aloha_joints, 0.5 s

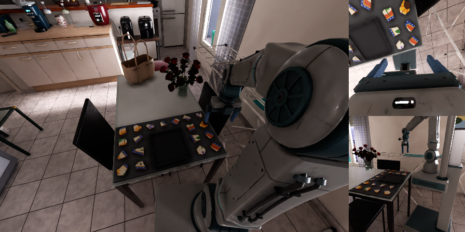R joints 8 -2 -5 124 0 58 -13, 392 -76 1033, 0 0 -100, 0 -100 0, 110. Torso joints 479. Base. Camera 3 147 1490, 68 -3 -74, -4 -100 0
[0.137, -0.035, -0.087, 2.166, -0.003, 1.010, -0.222, 1.00, 0.479, 0.000, 0.000, 0.000]

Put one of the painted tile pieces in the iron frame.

[0.152, 0.138, -0.084, 2.129, 0.015, 0.875, -0.647, 1.00, 0.479, 0.000, 0.000, 0.000]
